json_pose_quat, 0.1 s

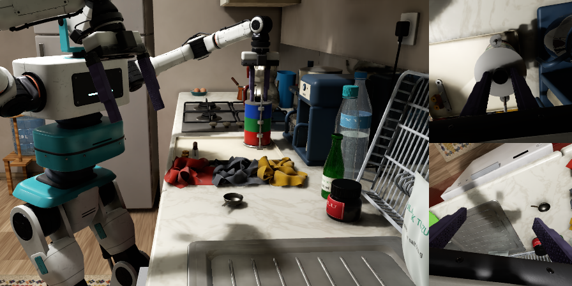R 508 -240 270, 38 0 -93, 0 100 0, 128. L 479 456 186, 0 0 -100, 83 55 0, 38. Base. Camera 1061 -867 446, -48 83 -29, 86 50 0
{"right": {"position": [0.508, -0.240, 0.270], "rotation": [0.191, -0.002, 0.982, 0.000], "gripper": 0.128}, "left": {"position": [0.479, 0.456, 0.186], "rotation": [0.000, 0.473, 0.881, 0.000], "gripper": 0.038}, "base": [0.000, 0.000, 0.000]}

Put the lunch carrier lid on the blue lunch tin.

{"left": {"position": [0.480, 0.456, 0.185]}}
